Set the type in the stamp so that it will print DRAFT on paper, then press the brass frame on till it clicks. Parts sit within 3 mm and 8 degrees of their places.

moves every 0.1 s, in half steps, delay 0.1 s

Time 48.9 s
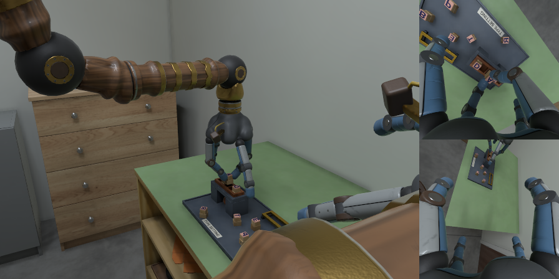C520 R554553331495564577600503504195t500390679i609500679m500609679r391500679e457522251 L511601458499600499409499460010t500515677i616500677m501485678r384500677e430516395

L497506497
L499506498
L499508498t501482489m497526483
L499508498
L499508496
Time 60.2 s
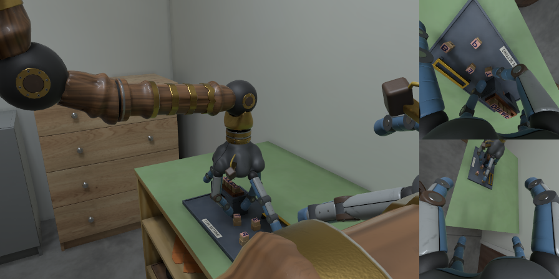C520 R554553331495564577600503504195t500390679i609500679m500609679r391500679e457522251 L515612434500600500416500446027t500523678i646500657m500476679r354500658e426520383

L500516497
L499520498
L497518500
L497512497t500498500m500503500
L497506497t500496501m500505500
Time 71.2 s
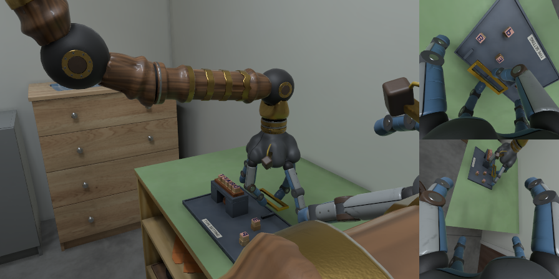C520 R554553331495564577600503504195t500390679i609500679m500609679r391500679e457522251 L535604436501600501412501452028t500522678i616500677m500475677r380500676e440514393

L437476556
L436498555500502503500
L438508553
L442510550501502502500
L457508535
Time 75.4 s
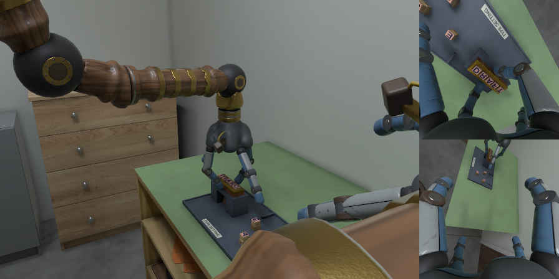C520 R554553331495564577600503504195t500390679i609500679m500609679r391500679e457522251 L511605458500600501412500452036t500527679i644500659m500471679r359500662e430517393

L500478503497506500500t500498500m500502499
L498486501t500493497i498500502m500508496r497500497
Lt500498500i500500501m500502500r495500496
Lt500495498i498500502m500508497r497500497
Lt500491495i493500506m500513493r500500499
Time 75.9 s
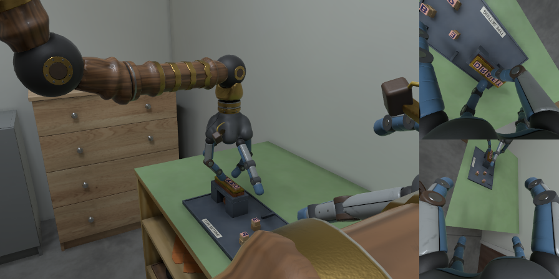C520 R554553331495564577600503504195t500390679i609500679m500609679r391500679e457522251 L511600458500600500411500454018t500519678i645500658m500482677r359500662e430517394

Lt500501501i501500499m500498501r495500496
L499500498r497500497
Li508500493r497500497
L500500497r495500496
L499500496t500501500i502500498r497500497
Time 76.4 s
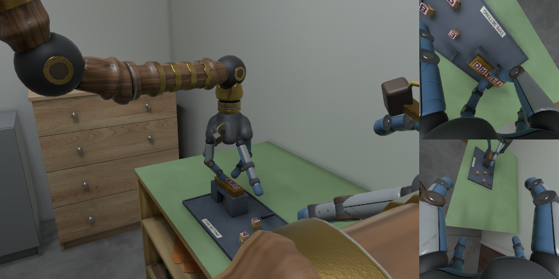C520 R554553331495564577600503504195t500390679i609500679m500609679r391500679e457522251 L511600459500600500411500454019t500519679i644500660m500481678r361500664e430516394

L497500497
L497500497r495500496
L499500498r496500497
L499500498
Lr495500496
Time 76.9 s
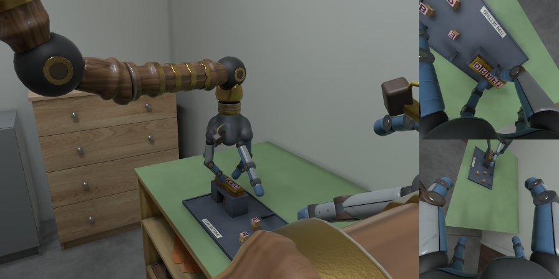C520 R554553331495564577600503504195t500390679i609500679m500609679r391500679e457522251 L511601458500600500411500454020t500520679i646500658m500480678r359500662e430516394

Lr496500496
hold
Lr497500497
L497504497r497500497
L497512497
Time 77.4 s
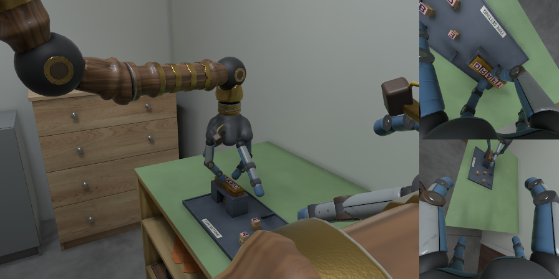C520 R554553331495564577600503504195t500390679i609500679m500609679r391500679e457522251 L511601458500600500411500454020t500520679i646500658m500480678r358500661e430516394

L497514497
L497512497m500499501r497500497
L496516495
L496522495m500496503r497500497
L496526495r497500497
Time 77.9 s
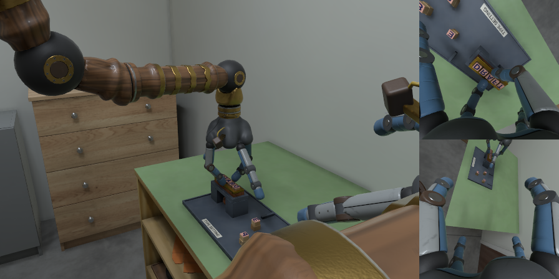C520 R554553331495564577600503504195t500390679i609500679m500609679r391500679e457522251 L511603459501600501411501454018t500521679i646500658m500483677r360500662e430516394

L493528495t500498499m500499501r495500495
Lt500494498i495500504m500503499r497500497
Lt500491496i493500506m500509496r501500500
Lt500487493i492500506m500515492r504500503
Lt500488494i492500506m500514493r504500503
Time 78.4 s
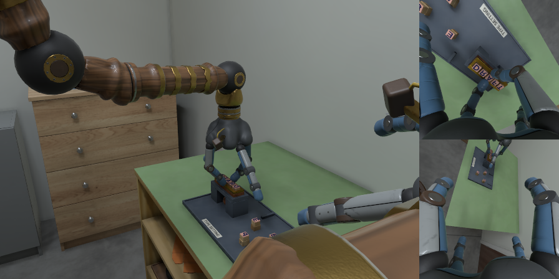C520 R554553330495564577600503504195t500390679i609500679m500609679r391500679e458522251 L511604458500600500411500454013t500518677i641500662m500486674r364500666e430516395

Lt500493497i492500506m500508497r502500501
Lt500492497i492500505m500509496
L497522497t500491496i492500505m500510495r498500499
L497510497t500491495i492500505m500511494r497500498
L497498497t500493497i495500503m500508496r497500498
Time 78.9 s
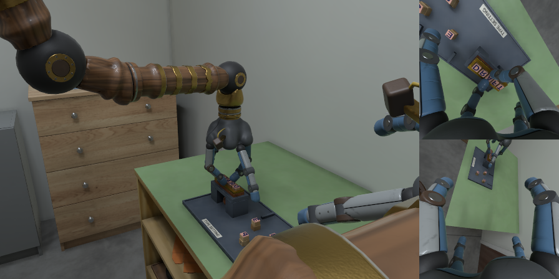C520 R554553331495564577600503504195t500390679i609500679m500609679r391500679e458522251 L511604458499600500411499454010t500516677i629500670m500487674r372500672e431516395

L497496497t500498499i501500499m500503499r499500500
L497494497t500501500i505500497m500499500r501500500
L496494495t500501499i505500497m500498500
L496494495t500502500m500497500r503500502
L497492497t500503500m500497500
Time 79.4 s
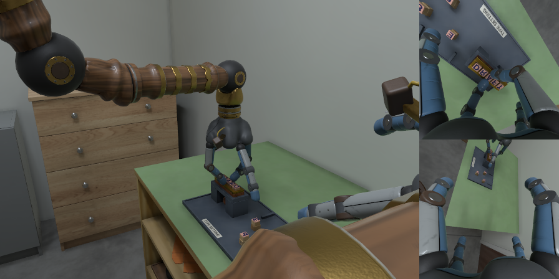C520 R554553331495564577600503504195t500390679i609500679m500609679r391500679e457522251 L511603458500600500411500454013t500518676i630500669m500485674r373500672e430516394

L499488498502500499500t500507501i504500497m500493501r498500499
L499474498505500496500t500513501i510500493m500485503r488500491
L497458497506500492500t500518502i511500492m500479504r488500492
L495448494513500487500i510500493r488500491
L492444491519500479500i507500495m500489502r490500492
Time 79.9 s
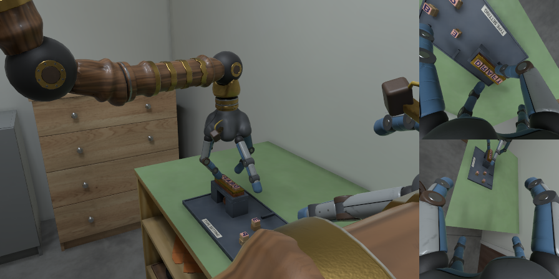C520 R555553331495564577600503504195t500390679i609500679m500609679r391500679e457522251 L511596458504600504411506454047t500535678i640500662m500468678r364500666e427518391

L491444489523500474500t500503500r492500493
L490448490526500471500i501500498
L490454490526500471500i502500498
L488462492527500473500i503500497
L490470490527500473500
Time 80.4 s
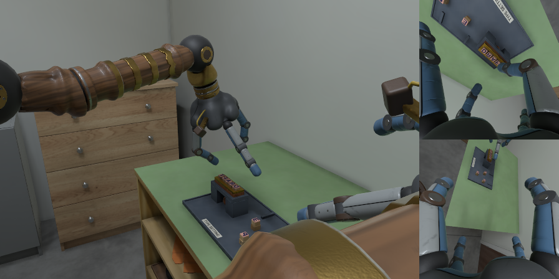C520 R554553331495564577600503504195t500390679i609500679m500609679r391500679e457522251 L509582457529592525417537459059t500540679i643500661m500461679r355500658e414523371

L491478489524500475500i504500496
L492484494519500479500
L495490497513500484500
L496496498i503500497
hold
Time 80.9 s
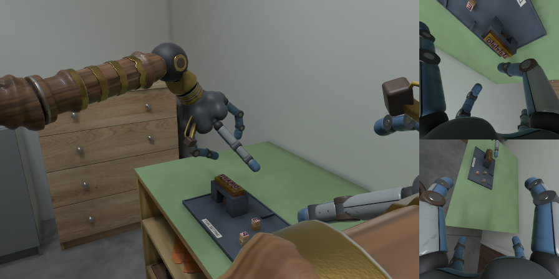C520 R554553331495564577600503504195t500390679i609500679m500609679r391500679e457522251 L508577456545580540425558467059t500540679i643500660m500461679r354500658e404523354

hold
Li503500497
hold
L497498497
Li503500497
hold
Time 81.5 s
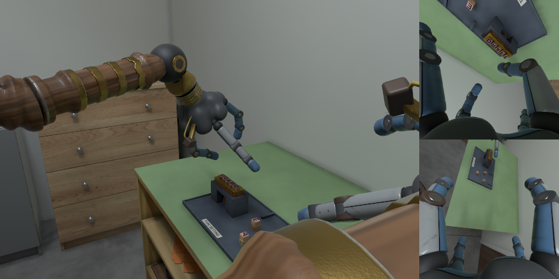C520 R554553331495564577600503504195t500390679i609500679m500609679r391500679e457522251 L508577456545580540425558467059t500540679i641500662m500461679r354500658e403523353

Li503500497
Li503500497
Li503500497
Li503500497
hold
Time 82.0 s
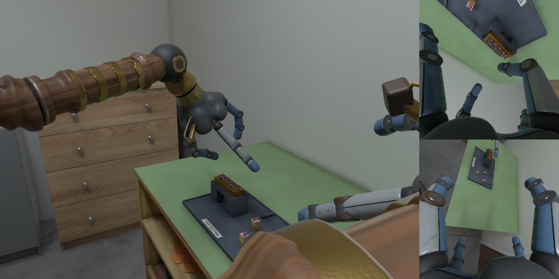C520 R554553331495564577600503504195t500390679i609500679m500609679r391500679e457522251 L508577456545580540425558467059t500540679i639500664m500461679r354500658e403523353

hold
hold
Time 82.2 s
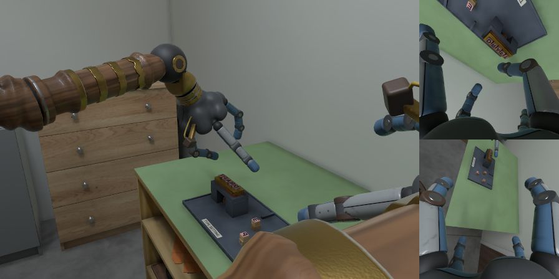C520 R554553331495564577600503504195t500390679i609500679m500609679r391500679e457522251 L508577456545580540425558467059t500540679i637500665m500461679r354500658e403523353

hold
Li506500495
hold
hold
Li505500496
Li505500496
Li505500496
Li504500496
hold
Li503500497
Li505500496
hold
Li502500498
done
